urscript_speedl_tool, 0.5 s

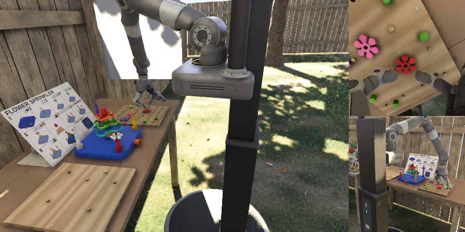R -207 514 1250, 0 100 0, 76 0 65, 32, tips 0 -29 158, 30 119 162, 0 26 160, -30 124 157. Base. Camera 559, -2 43 90, 100 5 0

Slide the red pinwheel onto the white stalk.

speedl(in_tool([-0.001, -0.002, 0.000, 0.00, 0.00, 0.00]), a=5)
rq_move(201)
set_thumb([0.000, 0.000, 0.000])
set_index([0.000, 0.000, 0.000])
set_middle([0.000, 0.000, 0.000])
set_ring([0.000, 0.000, 0.000])
set_base([0.000, 0.000, 0.000])
